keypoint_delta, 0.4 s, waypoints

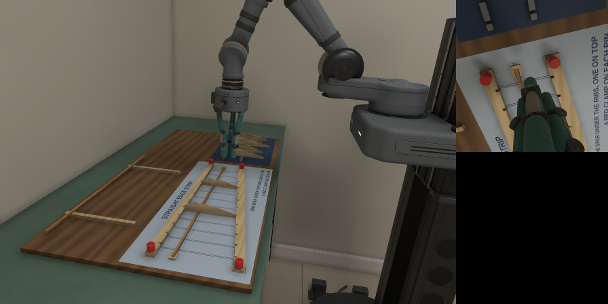R 18 348 965, 0 100 0, 95 1 32, 18. Base. Camera 1224, 1 34 94, 100 -4 0

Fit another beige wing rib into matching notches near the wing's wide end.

R532513638501500502501500502 B500500500
